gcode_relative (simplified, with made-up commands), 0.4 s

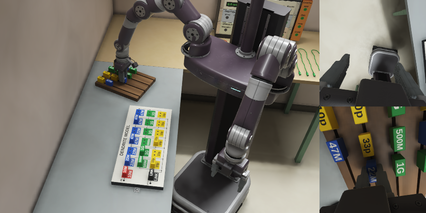R 114 -583 52, 0 1 -100, -99 -16 0, 18. L 503 241 251, 0 0 -100, 0 -100 0, 94. Base. Camera 1270 464 1270, -61 -42 -67, -60 80 4

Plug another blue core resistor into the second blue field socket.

T1 G91 G1 X22.3 Y21.4 Z48.7 A0.0 B-0.3 C11.4 S0.0
